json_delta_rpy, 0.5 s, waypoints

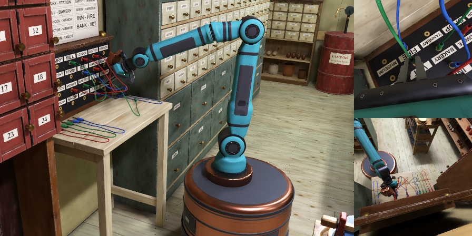R 689 226 142, 77 22 -60, 2 93 37, 13. Camera -354 1794 678, 35 -86 -36, -92 -39 4

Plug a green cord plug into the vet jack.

{"arm": {"position": {"x": 37.4, "y": -1.4, "z": -0.4}, "rotation": {"roll": 0.0, "pitch": 0.1, "yaw": 0.0}, "grip": 0.00}}
